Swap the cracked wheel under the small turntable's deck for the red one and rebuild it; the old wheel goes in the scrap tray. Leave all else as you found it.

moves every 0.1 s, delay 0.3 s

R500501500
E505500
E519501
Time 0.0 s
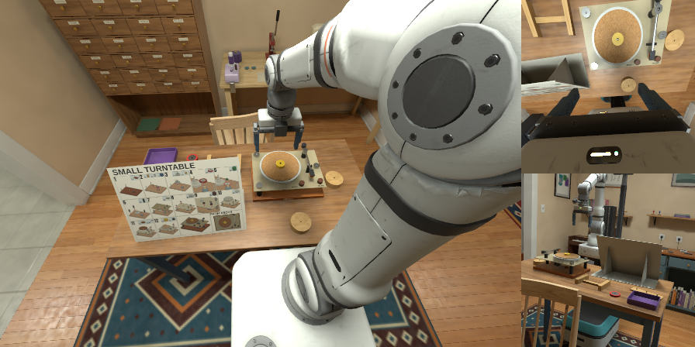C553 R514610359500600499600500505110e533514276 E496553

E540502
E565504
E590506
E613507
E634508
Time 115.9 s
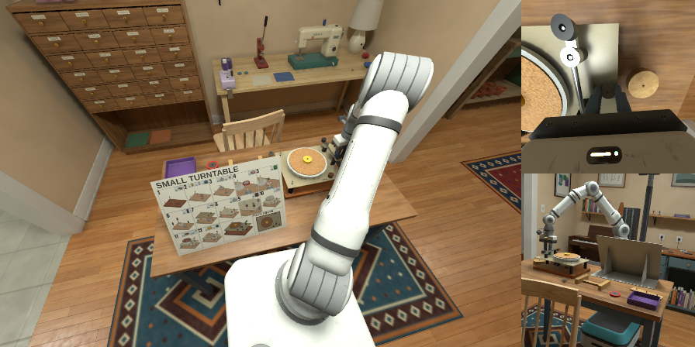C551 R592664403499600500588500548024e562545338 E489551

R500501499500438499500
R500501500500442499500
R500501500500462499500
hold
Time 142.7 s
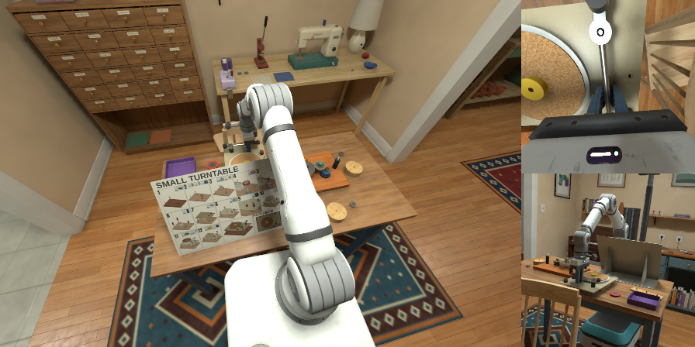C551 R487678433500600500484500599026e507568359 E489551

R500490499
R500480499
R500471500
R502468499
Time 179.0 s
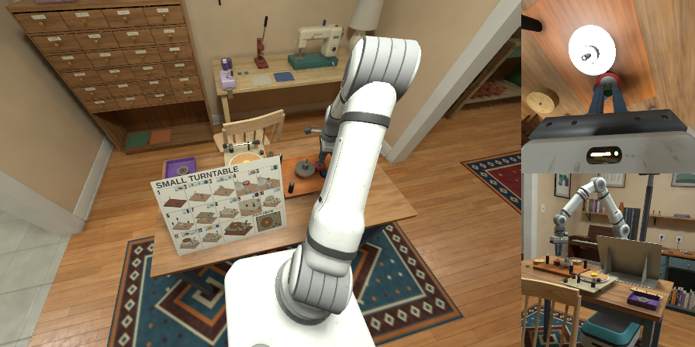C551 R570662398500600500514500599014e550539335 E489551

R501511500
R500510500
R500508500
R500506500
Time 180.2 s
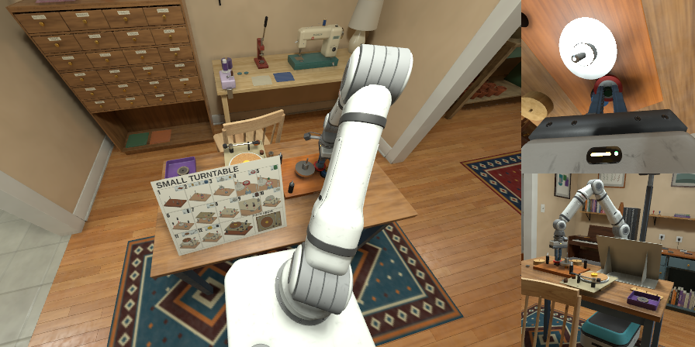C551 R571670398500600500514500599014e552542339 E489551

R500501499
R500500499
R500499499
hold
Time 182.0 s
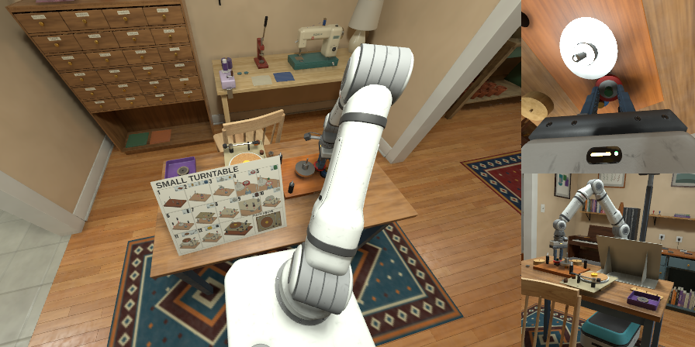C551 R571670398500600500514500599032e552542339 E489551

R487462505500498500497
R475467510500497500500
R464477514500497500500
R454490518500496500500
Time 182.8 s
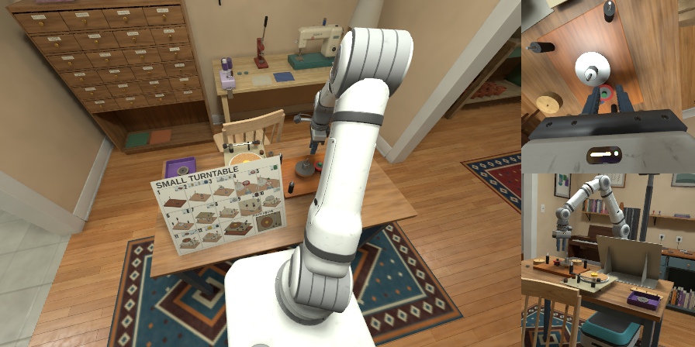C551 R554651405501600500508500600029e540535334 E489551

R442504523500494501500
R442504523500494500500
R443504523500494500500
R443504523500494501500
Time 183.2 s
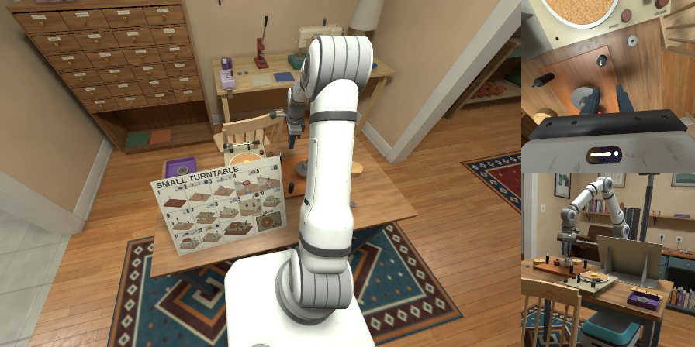C551 R530653415500600500499500600029e529540340 E489551

R444504523501494501500
R449504520501495501500
R456505516500496500500
R466512513500497500500
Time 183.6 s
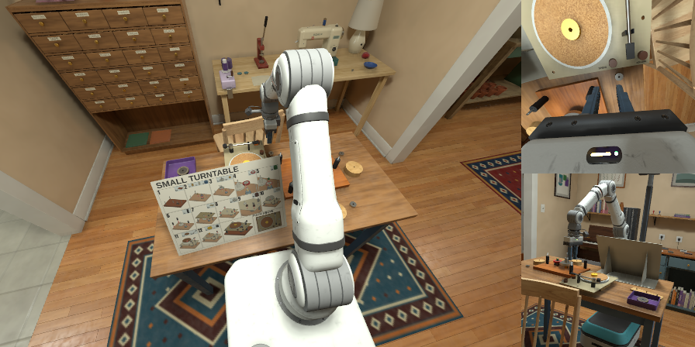C551 R506654425500600499490501600029e517549347 E489551

R475520510
R487523506501498501500
R495519502
R500511500
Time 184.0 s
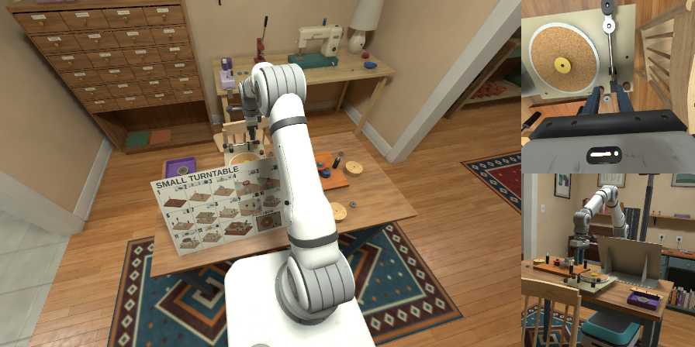C551 R490657432501600499485501599029e509558353 E489551

R500505500
hold
hold
R500509499500501500500
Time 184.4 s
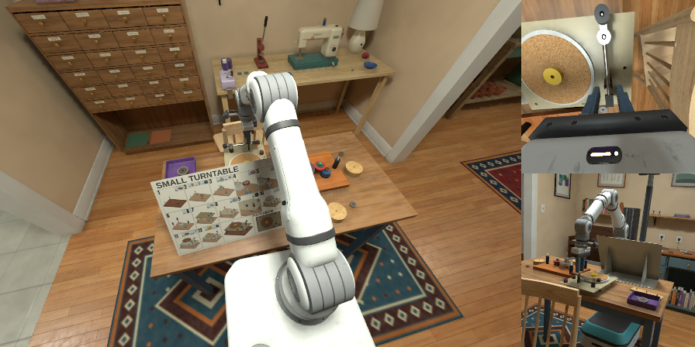C551 R487664433500600500483500599029e508560354 E489551

R500519499
R500527500
R500529500
R500525500
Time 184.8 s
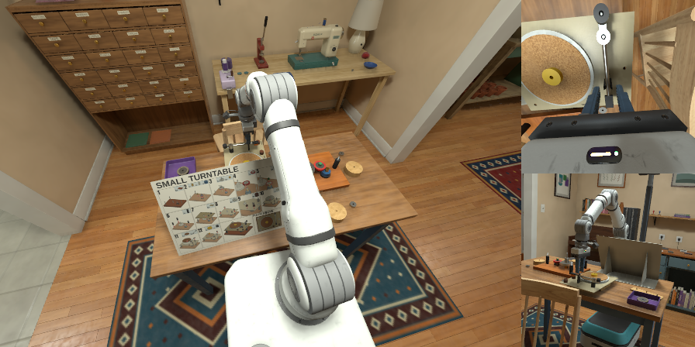C551 R487666433500600500484500599029e508562355 E489551

R500519499
R500510500500500500500
hold
hold
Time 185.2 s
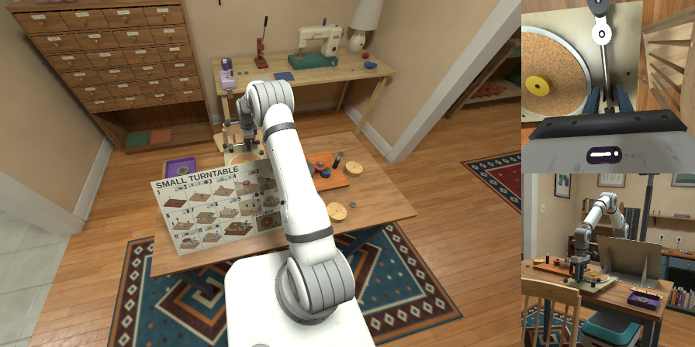C551 R487676433500600500484500599029e507566357 E489551

hold
R500500500500500500471
hold
hold
hold
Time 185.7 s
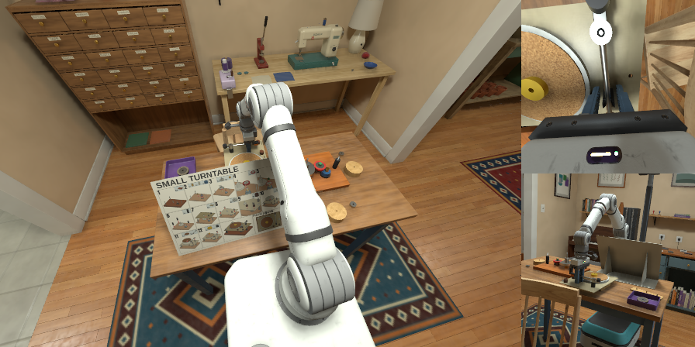C551 R487678433500600500484500599029e507568358 E489551

hold
hold
R500498500500500500491
R500492500
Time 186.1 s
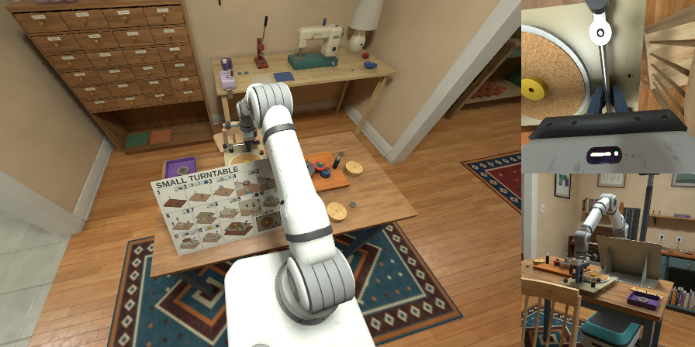C551 R487678433500600500484500599018e507568358 E489551

R501483500
R501472499
R502462498
R504457499497502500500
R511457501497504500500
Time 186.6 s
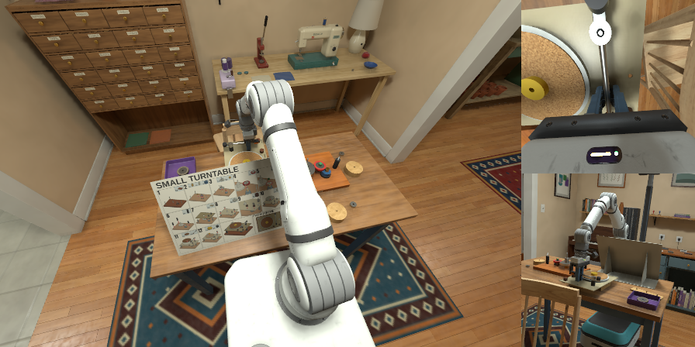C551 R487672433500600502484498599018e508564356 E489551

R519460503498507501500
R527466506498509501500
R534473507498512500500
R539483508498514500500
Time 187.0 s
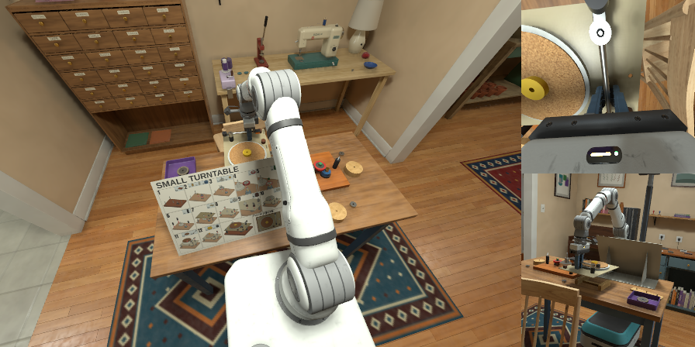C551 R492655434500600501490499599018e511556352 E489551

R543491509499515500500
R544496507498515501500
R544497505498516501500
R544498500498517501500
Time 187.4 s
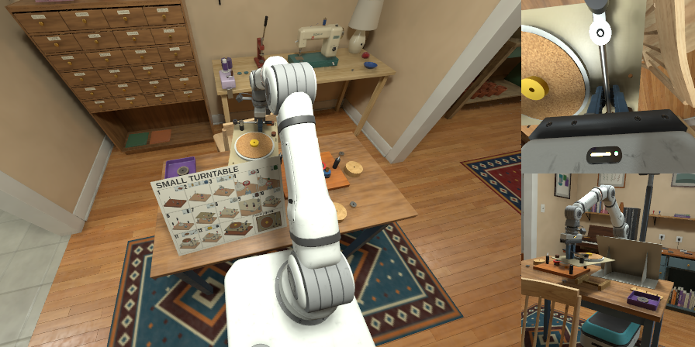C551 R505648437501600501506499600018e517554351 E489551

R544498495498517501500
R544498490498518501500
R543498486498518501500
R540498480498518501500
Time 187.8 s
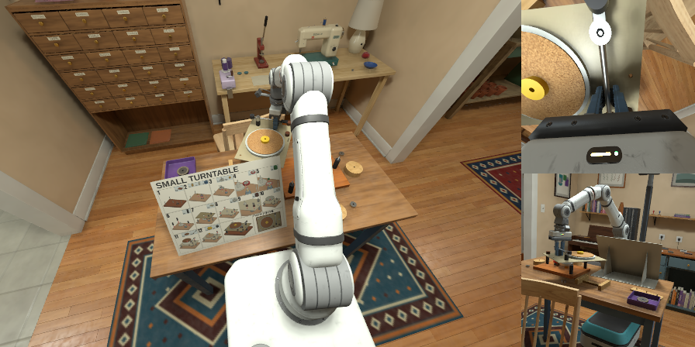C551 R526648438501600501533499594018e528553352 E489551

R538498475498518501500
R536497472498518502500
R535498470498517502500
R534498469498517502500
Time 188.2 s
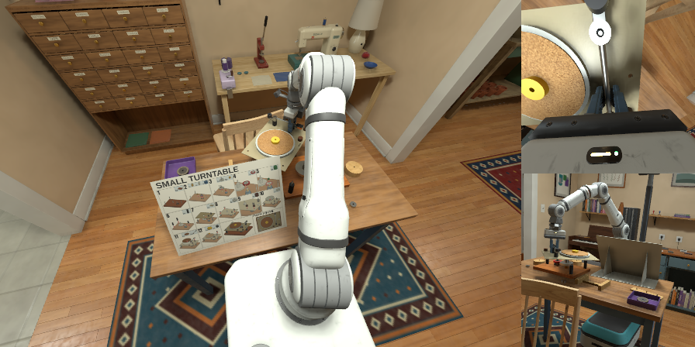C551 R543648431502600502558498582018e536547347 E489551

R533498469498518502500
R533498469498518502500
R533498469498517502500
R533498469499517503500
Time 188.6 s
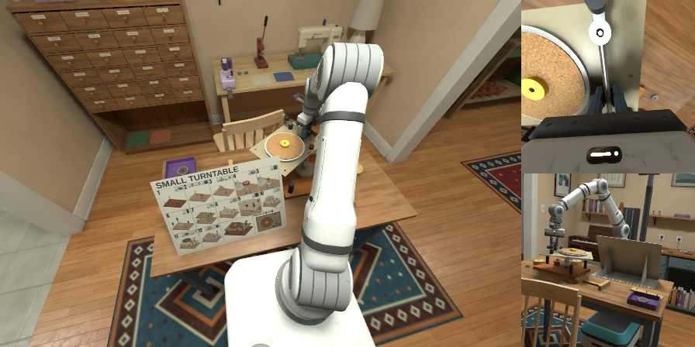C551 R557647419502600501577498564018e542541340 E489551

R533498469499517503500
R531499471499516502500
R527499475499514502500
R522498479500512502500
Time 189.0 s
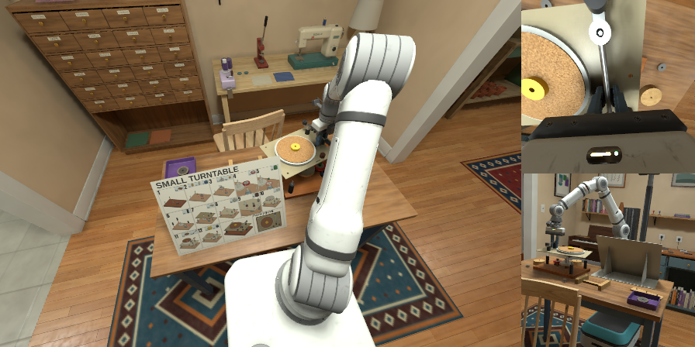C551 R569647407502600500589498545018e547537334 E489551

R518498483500509502500
R512499488500506502500
R507500493500504503500
R503501496
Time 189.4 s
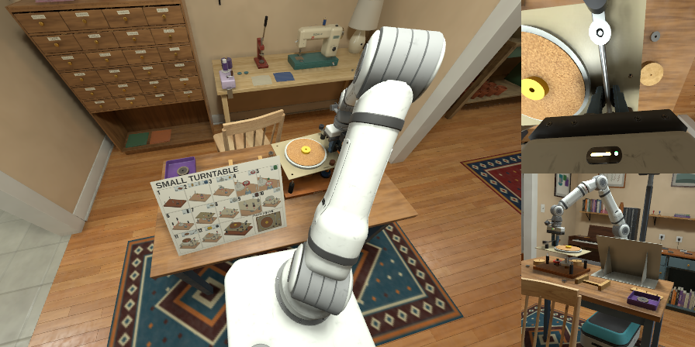C551 R581648397502600500597498525018e552533328 E489551

R501500497500501503500
R499499499500500503500
R499498499500500504500
hold
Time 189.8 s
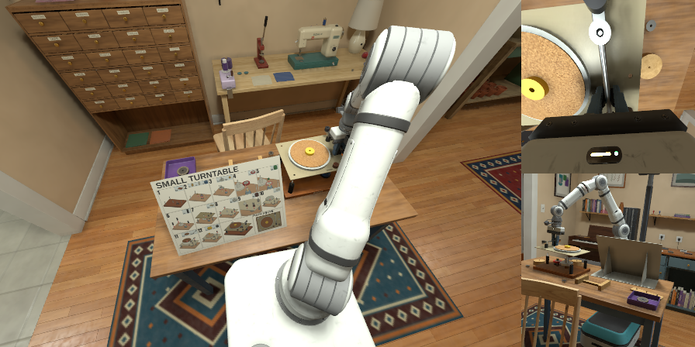C551 R583648394502600499598498521018e553533327 E489551

hold
hold
R499498500501500503500
R499499500
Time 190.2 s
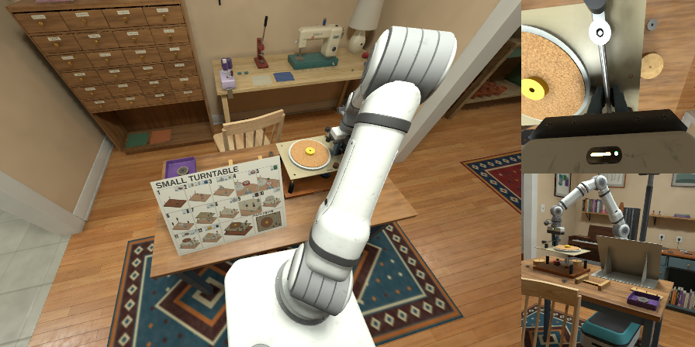C551 R583648394501600499598500521018e554533327 E489551

R499502500
R499507499
R499508499
R499508499
R499506500
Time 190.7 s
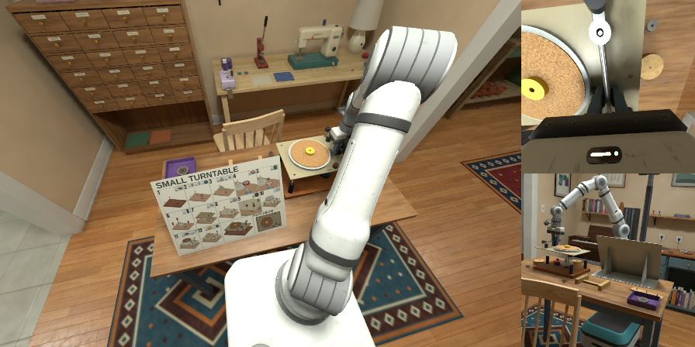C551 R583649395500600500598500521018e554533327 E489551

R499506500
R499505500
R499504499
R499502499
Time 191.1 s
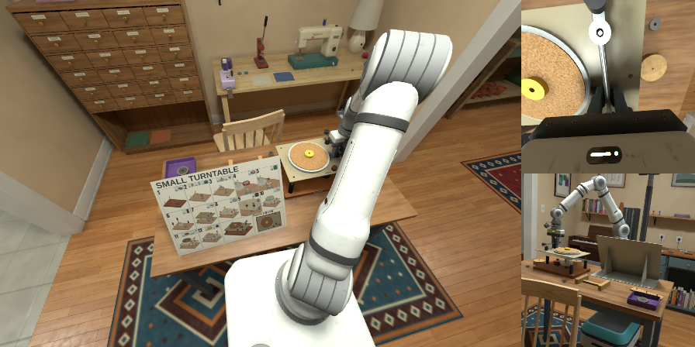C551 R583653395500600500598500521018e555535329 E489551

hold
hold
hold
hold
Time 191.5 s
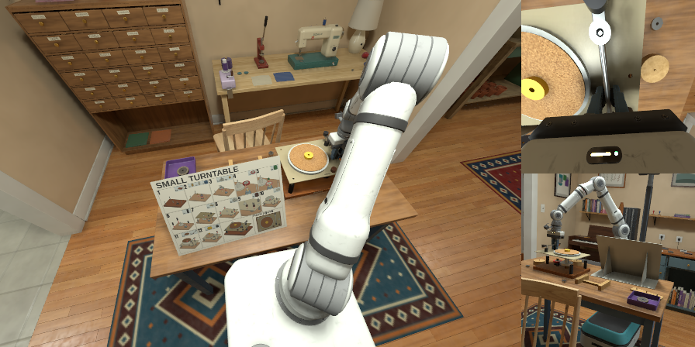C551 R583655394500600500598500521018e555536330 E489551

hold
hold
R499498499
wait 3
R499501500
R499504500
R498505500
R498505500
R499504500
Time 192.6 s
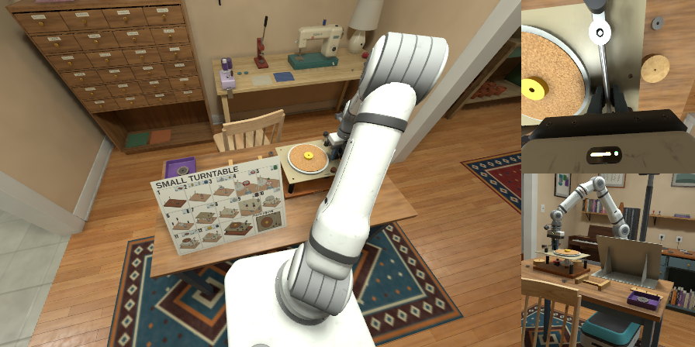C551 R583656395500600500598500521018e555536330 E489551

R500504499
R499504499500501503500
R499503499
R499501500
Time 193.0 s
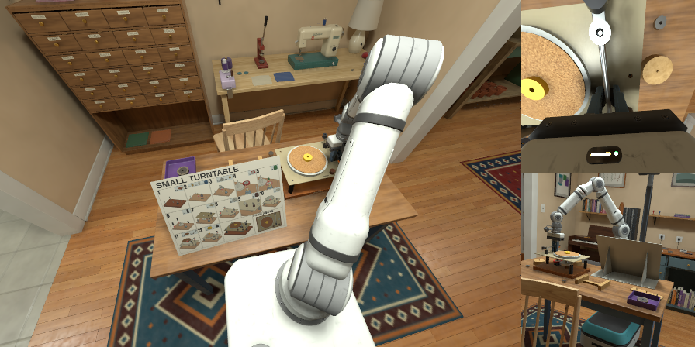C551 R583658395500600500598500521018e556537331 E489551

hold
hold
R499502499
R500506499
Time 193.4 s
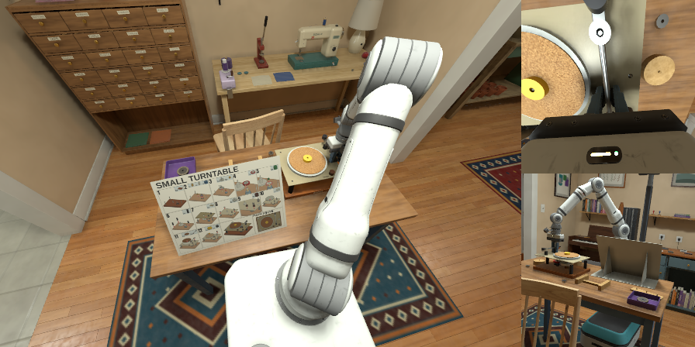C551 R583660395500600500598500520018e556538332 E489551

R500508499
R499507500
R500507500
R500507500
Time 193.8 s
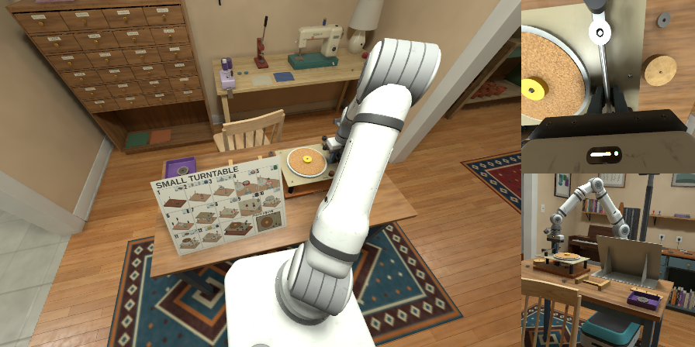C551 R583662394499600500598501520018e557539333 E489551

hold
hold
R499501500500500501500
hold
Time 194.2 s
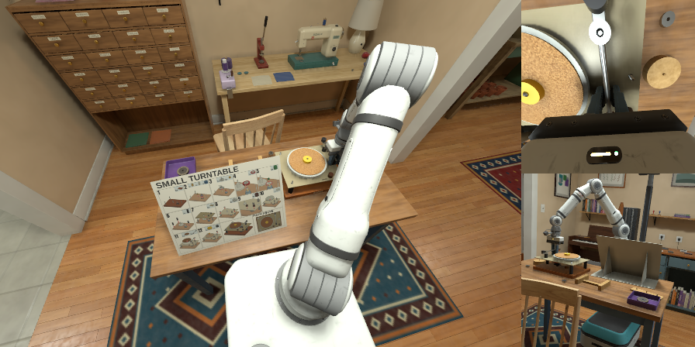C551 R583665395499600500598501520018e558540335 E489551

hold
R500498499
R500496499
R500496500
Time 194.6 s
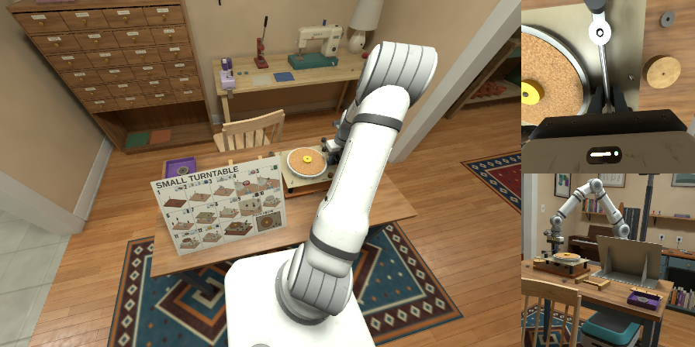C551 R583665395499600500598501520018e557540335 E489551

R500498501
R500500501
R500502501
R500503500
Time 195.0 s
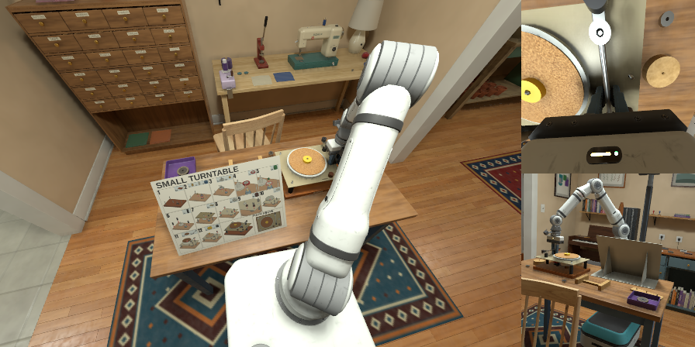C551 R583664395499600500598501520018e557540334 E489551

R500503500
hold
hold
R500500500
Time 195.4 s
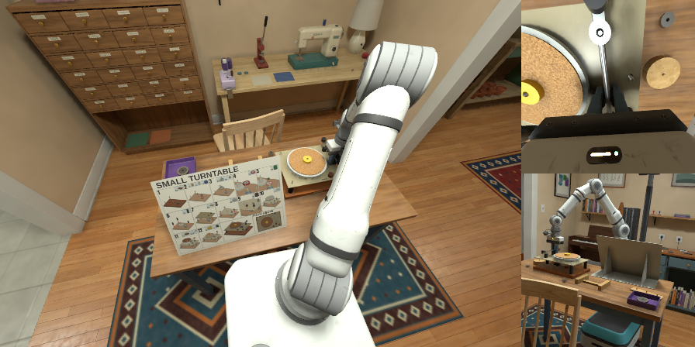C551 R583665395499600500598501521018e558540335 E489551

R500501500500500499512
hold
hold
hold
R499499499
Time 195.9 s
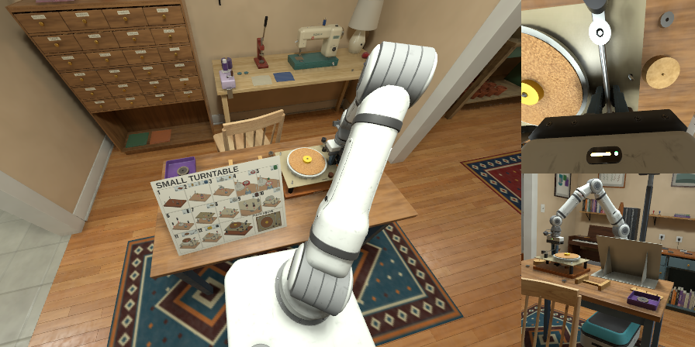C551 R583664395500600500598500521018e557540335 E489551

R499491499
R500481500
R500473500
R501470501500501500500
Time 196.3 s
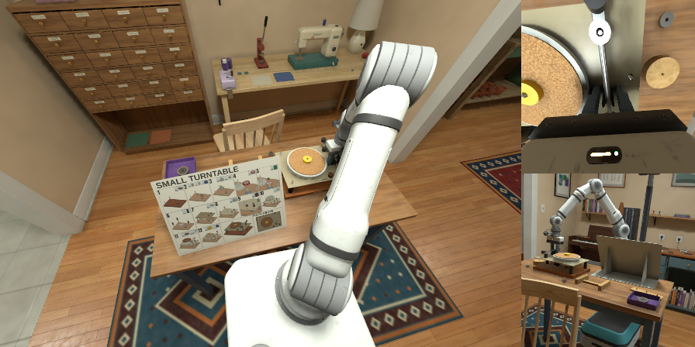C551 R583664395500600500598500521030e557539334 E489551

R504476505500504500500
R508485510500508500506
R513496518500514500500
R518503524500519500500
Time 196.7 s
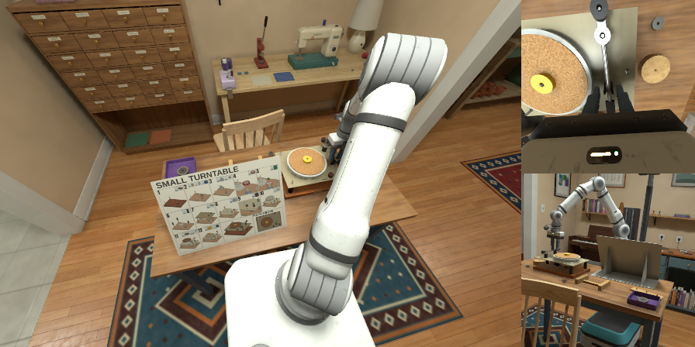C551 R583653395500600500598500520030e555535329 E489551

R525508533500526500500
R530510541500531500500
R532513544500534500500
R532516543500534500500
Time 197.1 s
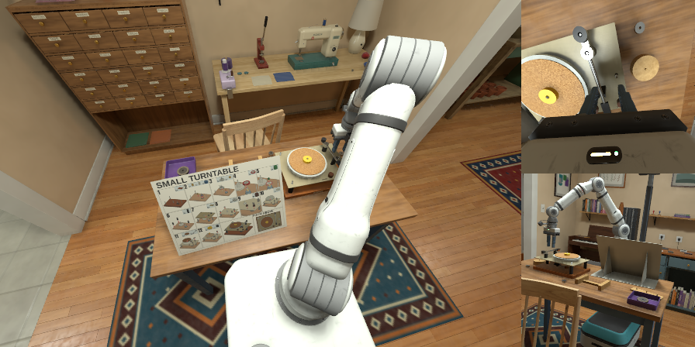C551 R590651403500600500600500497036e559541335 E489551

R529525538501530500500
R524534532501524500500
R516540522501516500500
R508540513501509499500
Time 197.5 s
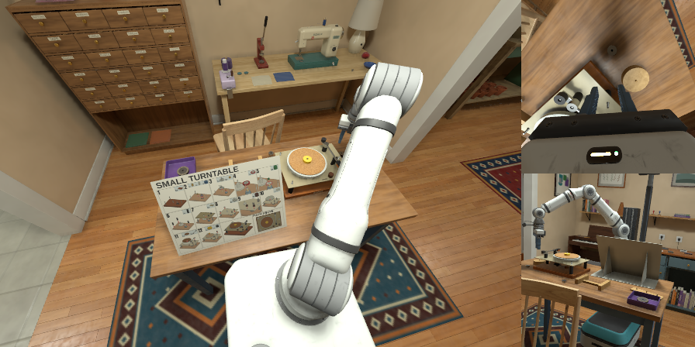C551 R603656421500600499587500451036e567559348 E489551

R503532505501504499500
R501522501
R500512500
hold
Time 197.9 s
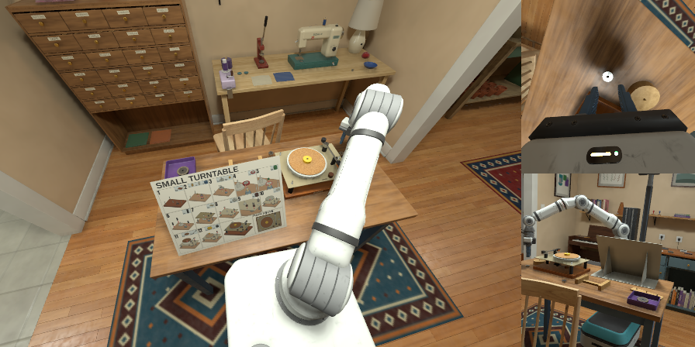C551 R609672429500600500575500434036e571573355 E489551

R500501500500500500500
R500500500
hold
R500502500
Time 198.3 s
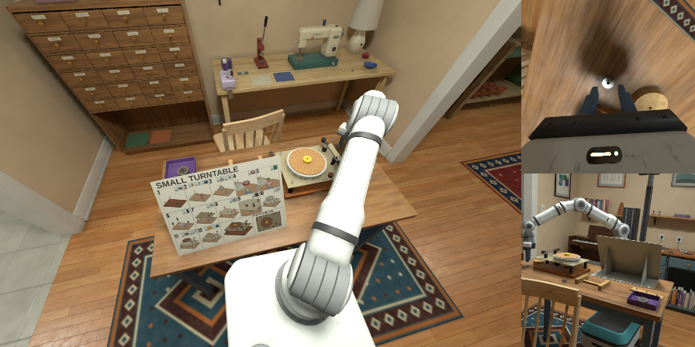C551 R609676429500600500575500434036e572575355 E489551

R500507500
R501514500
R501519500
R501521500
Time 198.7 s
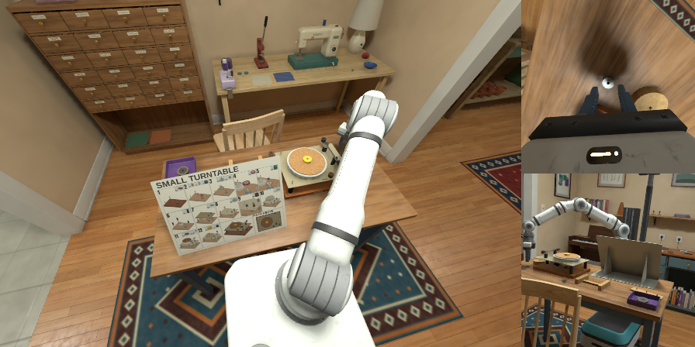C551 R609677429500600500575500433036e572576356 E489551

R500517500
R500513500
R500507501
hold
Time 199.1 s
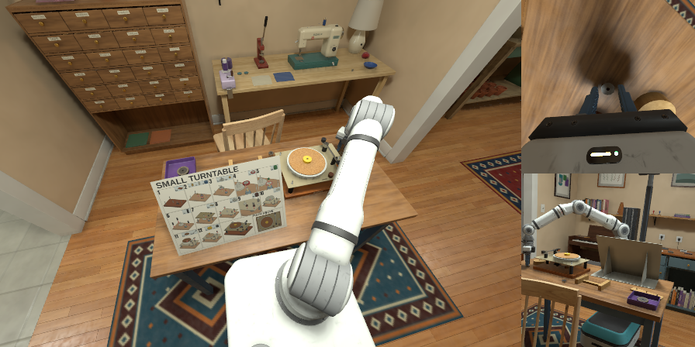C551 R610684429500600500575500433036e573579357 E489551

hold
hold
R500501499500500500464
hold
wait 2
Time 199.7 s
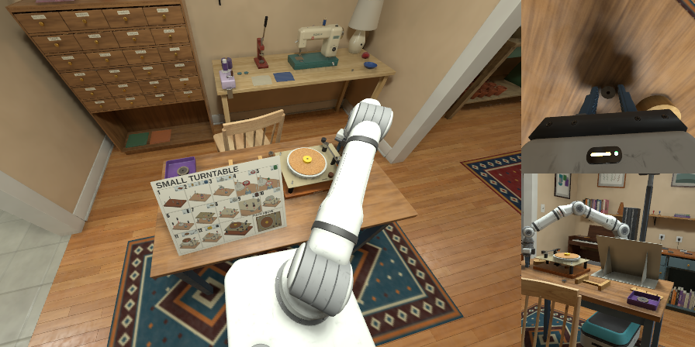C551 R609686429500600500575500433036e573581357 E489551

hold
hold
R500495500
R500485500500499500500
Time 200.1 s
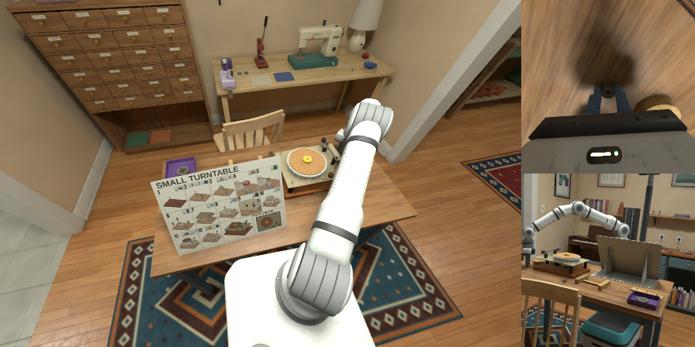C551 R610686429500600500575500433024e573581357 E489551

R498475498500493500500
R496469495500482500500
R494468490500469500500
R492471486499457500500
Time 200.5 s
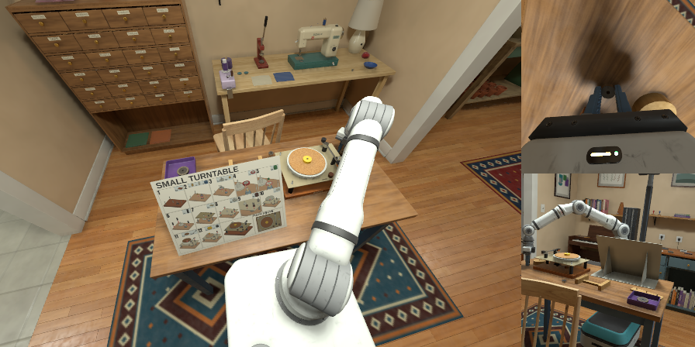C551 R609682429500600500576500435024e573579357 E489551

R491477484499448500500
R489482483499442500500
R489485483500440500500
R489485482500439500500
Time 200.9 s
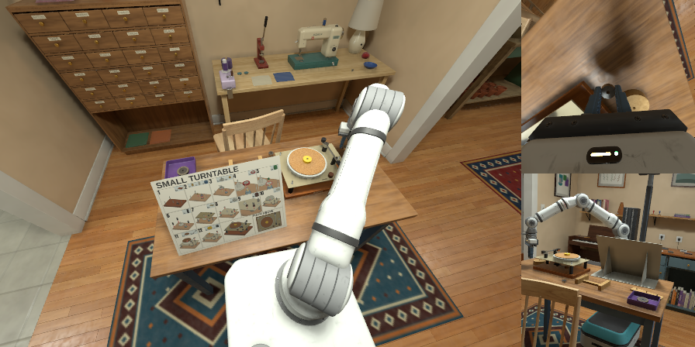C551 R606668424500600500599500489024e569565351 E489551

R489485482500439500500
R489485482499439499500
R489486482499439499500
R489486482499439500500
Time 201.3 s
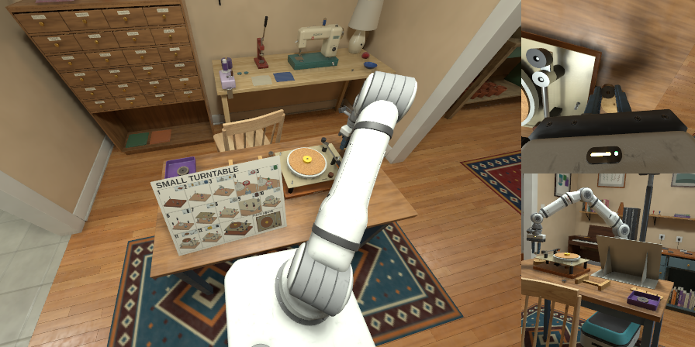C551 R601661417500600500572500569024e566555345 E489551

R490486482500439500500
R489486483500439500500
R490487484500443500500
R491488486499450500500
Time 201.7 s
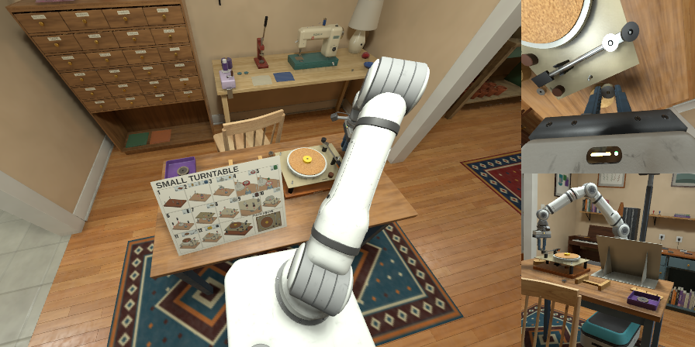C551 R597655409500600500492500600024e562546339 E489551

R493492489499461500500
R495497492500473500500
R497500495500485500500
R499501498500494500500
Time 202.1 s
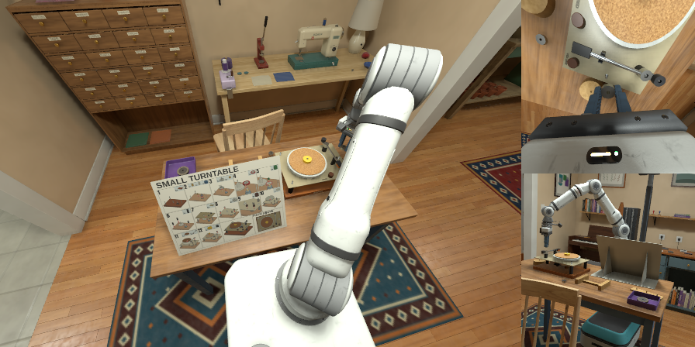C551 R593650404500600500428500570024e559540334 E489551

hold
R500501500
hold
hold
